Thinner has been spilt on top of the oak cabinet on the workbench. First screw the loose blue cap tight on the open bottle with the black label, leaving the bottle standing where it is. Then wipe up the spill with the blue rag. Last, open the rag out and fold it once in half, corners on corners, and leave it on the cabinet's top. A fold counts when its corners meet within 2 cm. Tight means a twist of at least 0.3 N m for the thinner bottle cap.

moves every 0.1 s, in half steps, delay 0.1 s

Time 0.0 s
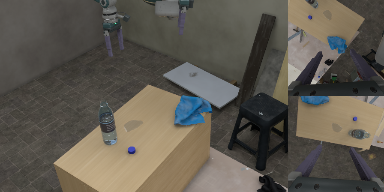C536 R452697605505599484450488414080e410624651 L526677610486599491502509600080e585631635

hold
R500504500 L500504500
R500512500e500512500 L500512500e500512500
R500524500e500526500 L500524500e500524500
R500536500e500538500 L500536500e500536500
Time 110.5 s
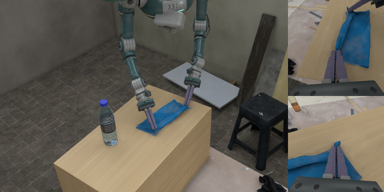C536 R490786569529564429407500462002e461714654 L533786611467564430409500542002e561714697

hold
hold
hold
R503500503 L500502500
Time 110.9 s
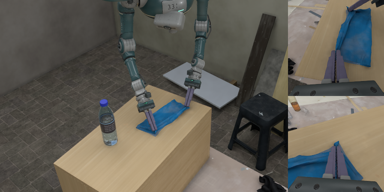C536 R490788568529564429407500462002e461713652 L533787611467564431409500542002e562714695

R505502507500500500522 L501502502500500500522
R505502507 L503502501
hold
hold
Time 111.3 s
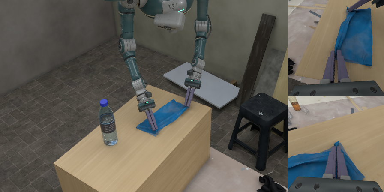C536 R491788569529564429407500462006e461714653 L533788611467564431409500542010e563714695

R500502500
hold
hold
hold
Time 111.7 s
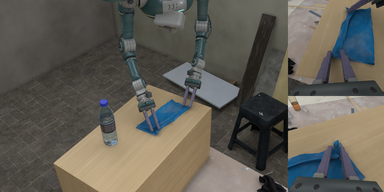C536 R491788569529564429407500462024e461714652 L533788611467564431409500542024e563714695

hold
hold
R500498500 L499498503
R499488507 L501488508
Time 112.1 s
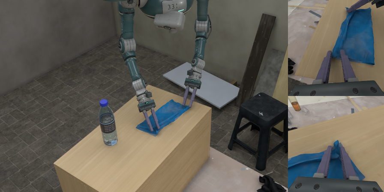C536 R491788569529564429407500462024e461714652 L533788611467564431409500542024e563714695

R495476515500500500536 L506476515500500500536
R490464524 L511464521
R487454527 L513456525
R484442535 L517444534
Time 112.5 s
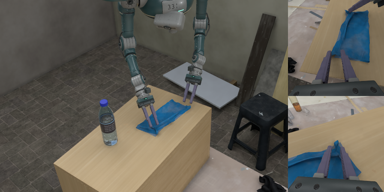C536 R490782573529565429407500462024e462714659 L534782615467564431409500542030e561714701

R483434537 L518434538
R485442532 L514442533
R490458524 L509458522
R497478512 L505478511
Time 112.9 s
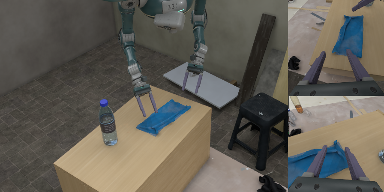C536 R487770580529565429407500462055e460713673 L538770622467564431409500542060e560710714

hold
hold
hold
R499490507500500500520 L503492507500500500520
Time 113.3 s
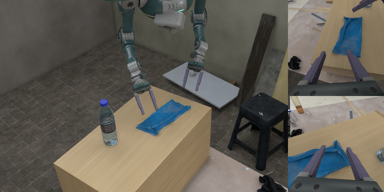C536 R486769581529564429407500462060e460713675 L538768623467564431409500542060e560709716

R494480516 L507480517
R487468527 L512468528
R485460532 L515460531
R488464529 L514464529e515480535
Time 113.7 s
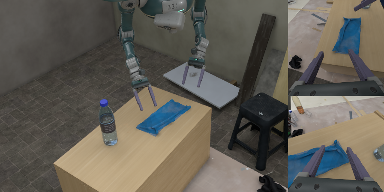C536 R485764585529565429407500462066e459711679 L540764627467564431409500542076e560707720

R491474521 L509472522e513484525
R496486510 L503486512e508490514
hold
R500500500 L500500500
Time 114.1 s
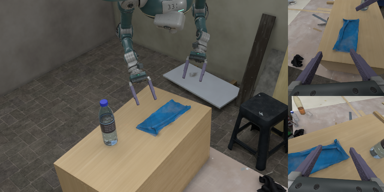C536 R483759588529565429407500462080e458709685 L542759631467564431409500542080e562704725

R500500500
hold
hold
hold
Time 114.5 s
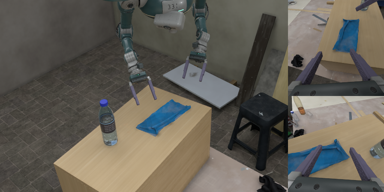C536 R483759588529565429407500462080e458709685 L542759631467564431409500542080e563704725

hold
hold
hold
hold
